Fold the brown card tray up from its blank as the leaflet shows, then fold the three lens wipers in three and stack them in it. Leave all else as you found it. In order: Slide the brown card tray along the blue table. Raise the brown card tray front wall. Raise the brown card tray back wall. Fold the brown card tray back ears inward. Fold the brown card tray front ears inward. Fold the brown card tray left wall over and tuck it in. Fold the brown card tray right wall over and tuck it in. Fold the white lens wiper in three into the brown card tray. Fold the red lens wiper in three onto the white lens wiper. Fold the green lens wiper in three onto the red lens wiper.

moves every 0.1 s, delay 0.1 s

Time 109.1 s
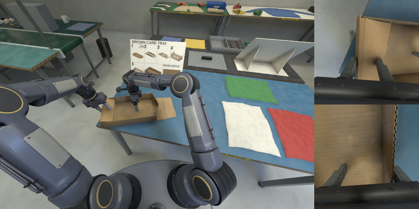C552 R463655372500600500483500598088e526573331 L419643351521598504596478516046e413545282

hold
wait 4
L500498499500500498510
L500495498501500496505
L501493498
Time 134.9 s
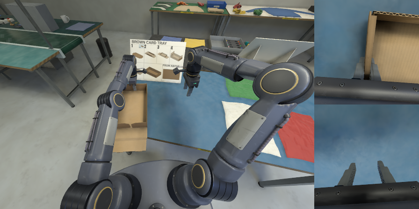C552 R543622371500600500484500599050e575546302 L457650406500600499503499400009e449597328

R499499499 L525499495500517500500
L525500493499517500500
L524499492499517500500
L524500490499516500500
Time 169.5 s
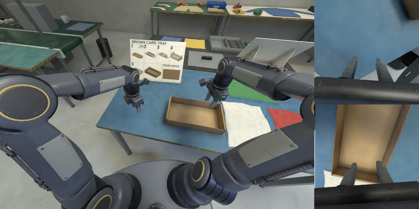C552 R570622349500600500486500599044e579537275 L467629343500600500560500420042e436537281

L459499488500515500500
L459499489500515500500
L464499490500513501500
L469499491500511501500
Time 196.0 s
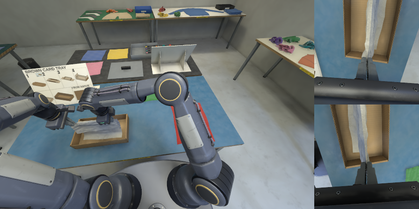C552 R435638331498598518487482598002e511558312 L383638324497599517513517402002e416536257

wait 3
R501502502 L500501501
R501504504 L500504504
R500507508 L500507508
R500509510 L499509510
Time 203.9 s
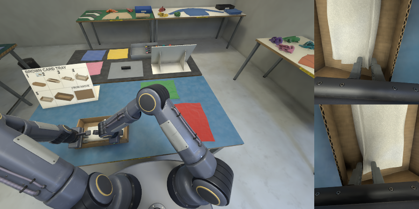C552 R436680325497596526487474596020e497571313 L384679318496597525513526404020e399550275

R502465501497500500504 L502465501498500500504
R503461501497500500500 L503460502497500500500e526479487
R505459503496500499507 L505459503495500499507
R508465504495500499500 L508465505495500499500
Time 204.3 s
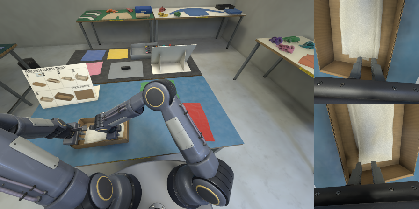C552 R436667326497597523487477596024e503565313 L384666318496597522513523404020e408542270

R511472505495501500504 L511473505496500500511
R518479504497501500500 L518480504497500500500
R526484503498501499503 L526484504497500500503
R535487503498500499500 L534486504497501500500
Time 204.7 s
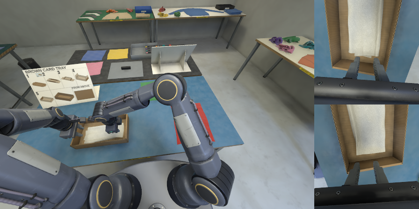C552 R441655328498599517487483598031e511560315 L389654321497599517513517402031e415538265

R540489503497500500504e536488505 L540489505497501499504
R544490503497501500500e539488504 L544491505498501499500
R545492503 L545493505498501500500
R542495503498501500500 L542495505498500500500
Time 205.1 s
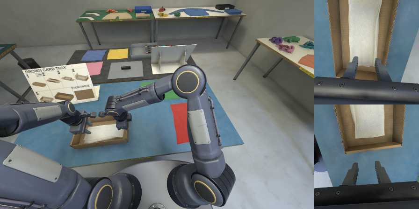C552 R456650330499599513488487598038e525554316 L404650323498599513513513402038e419535263

R541498503 L541497505498500499500
R539499503498500499500 L539499504
R539499504499500499503 L539500504499501500503
R539500504499501499500 L539500504499501500500
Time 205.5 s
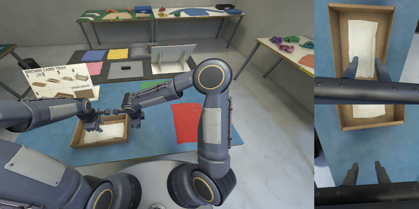C552 R473649331499599511488489599038e539549314 L420649325498599510512510401038e423534264

R538501503499501500500 L538501505
R537501503 L538501505
R537500503499500500500 L537501504499501500500
R538501503 L538501504e520500513
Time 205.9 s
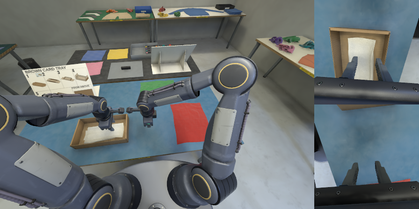C552 R488649333499600510489490599038e551546311 L436649328498600509512509401041e428534269

R538501503499501500500 L538502504
R538502503 L538502504499500499500
R538502503499501499500 L538502504
R538502503 L538502505
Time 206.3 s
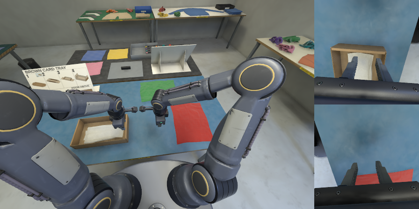C552 R504650335499600508490492599041e562544306 L451650330498600508511508401041e436534274

R538502503 L538503504499501500500
R538503503499500500500 L537503504
R538503504499500500503e521500487 L538503504499501500503
R538503503499501500500 L538503504
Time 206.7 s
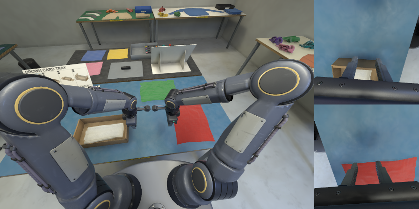C552 R519651337500600507490493599041e570543300 L467651332498600506510506401041e445536280

R537503503 L537504504
R537503503499501499500 L537504504499500499500
R538504503 L537504504
R537504503 L536504504e525508508
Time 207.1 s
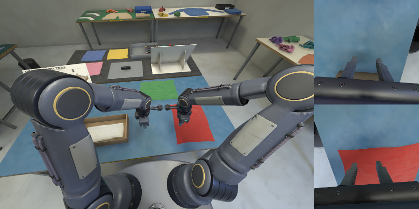C552 R535653339500600506491494599044e577543294 L482653334499600505509505401044e454539285

R537504503499500500500 L536504503500501499500e527509508
R536504503 L536505504499501500500e525510508
R535504504 L536505504
R536505504499501499500 L537506504
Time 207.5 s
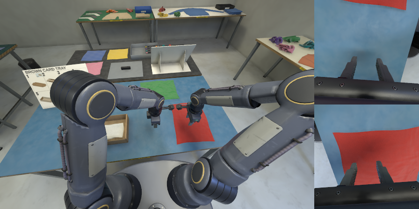C552 R550655340500600504491496600044e581543290 L497655336499600504509504400044e465542288

R538506503 L538506504499500499500
R539508503499500500500 L538508504
R539509503499500500500 L539510504
R539511504 L538513503499500500500
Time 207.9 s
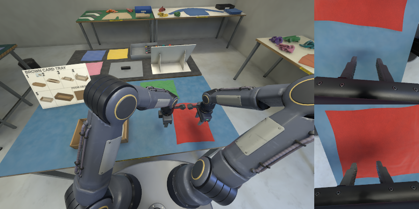C552 R566658342500600503492497600044e585544288 L513658338499600502509502400044e475549292

R535513504499500499500 L535514503
R530515503 L530516503499500499500
R525517502 L525517502
R518519501500500500500 L517520501
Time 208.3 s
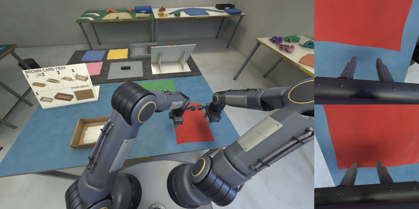C552 R581663344500600501492499600044e589548290 L528664340499600500509501400044e485557296

R512520500 L512520501
R507518500 L506518501
R503514500 L503514500
R501508499 L501508499
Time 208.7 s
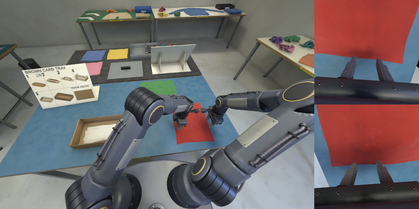C552 R587672345500600501492499600044e593553294 L534672341499600500509500400044e490564299

hold
hold
hold
hold
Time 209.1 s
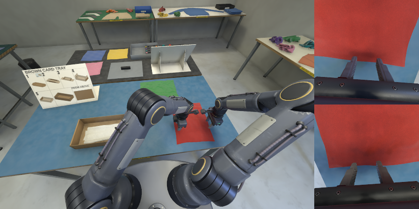C552 R587674345500600501492499600044e594554296 L534675341500600500509500400044e491566299

hold
R498499499 L498500499
L497500499
R498499500
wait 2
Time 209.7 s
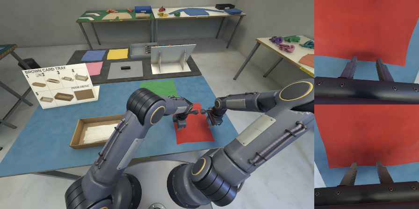C552 R587674345500600501492499600044e594554296 L534675341500600500509500400044e491565299

hold
R499503498 L500503499
R499508498499500500500 L500507499
R499512498 L500510498
R499512499 L501510498499501500500
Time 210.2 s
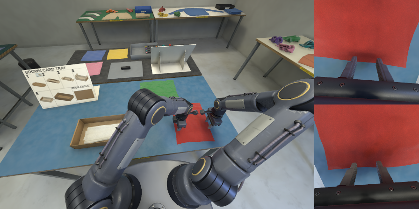C552 R587676345500600500492500600044e594555297 L534677341500600500509500400044e491566300

R499511499 L501510498
R499510499500499500500 L500509498e506507501
R499506499 L500506498
hold
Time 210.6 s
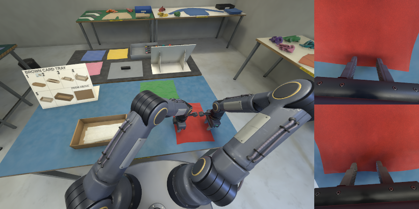C552 R587681345500600500491500600044e595558300 L535681340499600499508499400044e493569301

hold
R499499499
hold
R500500499 L499501499
R500501499 L499502499
R499502499 L499503499
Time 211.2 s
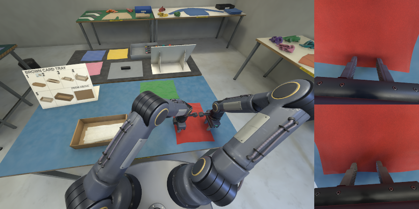C552 R587682345500600500491500600044e595558301 L535682340499600499508499400044e493570301

R499502499 L499503499
R499502499 L499503499
L499503499
R500502499
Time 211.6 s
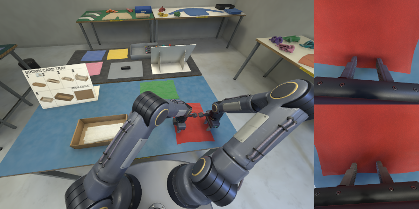C552 R587683345500600500491500600044e595559302 L535683341500600500508500400044e494570301

R500502499500500500494 L499503499500500500495
L499502499
hold
hold
hold
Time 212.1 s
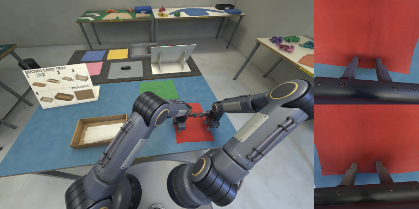C552 R587683345500600500491500600043e595559302 L535683341500600500508500400039e494570301

R499501499
R499501499500500500495 L499502499500500499495
hold
R500502498500500500495 L499502498499500500494
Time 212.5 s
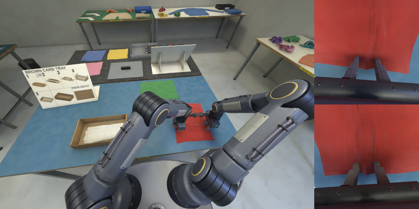C552 R587683345500600500491500600034e595559302 L535683341500600500508500400035e494570301

hold
R500501498
L499502498500500500500
R499501499500500500495 L499502498500500500495
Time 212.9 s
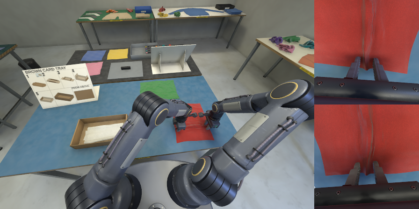C552 R587683345500600500491500600029e595559302 L535683341500600500508500400029e494571301

hold
R499502499500500500494 L499502498500500500495
hold
R500502498500500500495 L499502498499500500494
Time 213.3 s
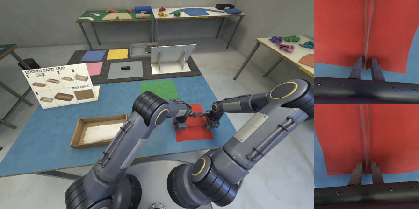C552 R587683345500600500491500600019e595559302 L535683341500600500508500400019e494570301

R500501498
R500501498500500500495 L498502499500500500496
hold
R499502499500500500497 L498503498500500500497
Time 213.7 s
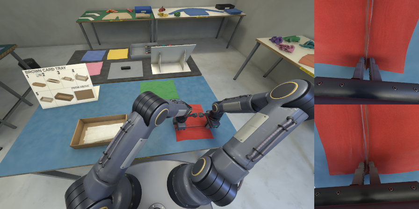C552 R587683345500600500491500600010e595559302 L535683341500600500508500400011e494570301

hold
L499502498
R499501499
hold
R499502499500500500495
hold
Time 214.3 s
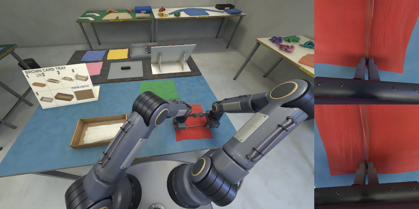C552 R587683345500600500491500600005e595559302 L535683341500600500508500400006e494570301

L498502498500500500495
R499501498
hold
hold
R499502498
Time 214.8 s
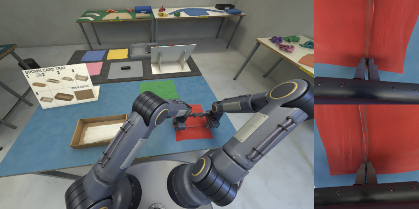C552 R587683345500600500491500600002e595559302 L535683341500600500508500400005e494570301

L499503498
hold
L499502498
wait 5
R499495498 L499496498
R499487498 L499488498
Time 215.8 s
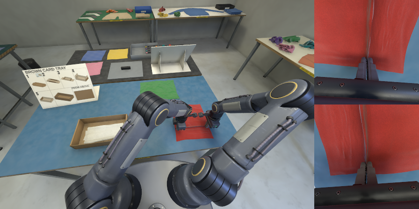C552 R587683345501600500491500600002e595559302 L535683341500600500508500400002e494570301

R500477499 L499477498
R499469500 L499469498
R499466501500500501500 L499467501
R499468503501500501500 L499468504501500500500
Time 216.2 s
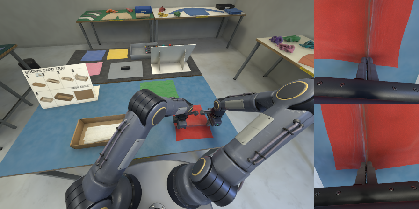C552 R587675345500600500491500600002e593554296 L535675340500600500508500400002e491565299

R499469506502500500500 L499468507502500500500
R499467508503500500500 L498467508503500500500
R498468509 L497469509
R498468510502500500500 L498468510502500500500
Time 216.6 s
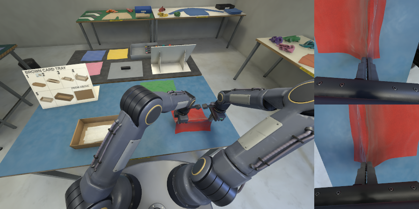C552 R586662347500600502491498600002e591548289 L534662343500600502508502400002e488559296

R498468510502500500500 L498468510503500501500
R498468508503500500500 L498468508
R498467506503500500500 L498467505503500500500
R497466504503500500500 L497466503
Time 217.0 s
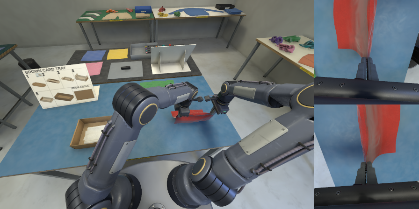C552 R586649351499600505491495599002e588544284 L534649347499600505508505400002e485555294

R497465502502500500500 L497465501503499500500
R497465501502500500500 L496465500
R496466501502499500500 L496465500503499501500
R495465501503499500500 L495466500e496490488
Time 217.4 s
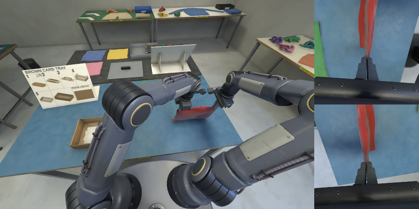C552 R585635353499600509491491599002e584540278 L533635348500600509509509401002e481550290

R495466500 L495467499503499500500e496491489
R495470500502500501500 L494470499e494492491
R492472500502499501500 L491472498502500500500e492492492
R488473499502499500500 L488473498502500501500
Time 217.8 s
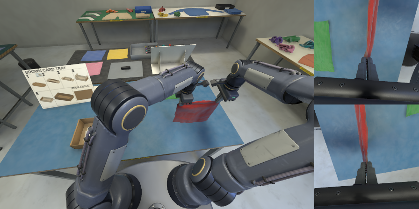C552 R583621354498599512491488599002e580537273 L531621348499599512510512401002e479546286

R482475496502499500500 L482476495502499501500
R476476494502499500500 L476476493502499500500
R471479492502499500500 L470479490502499500500
R468482492 L468483490
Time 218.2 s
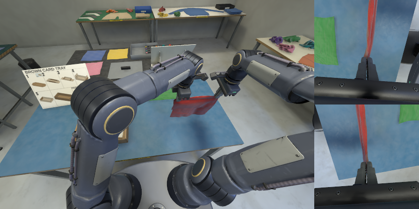C552 R577611353498599515489485598002e577535267 L525611347499599515511515402002e473541281

R469489492501500500500 L469489490501499501500
R470495492 L470494491
R470498492 L470498491
R470498493 L470499492
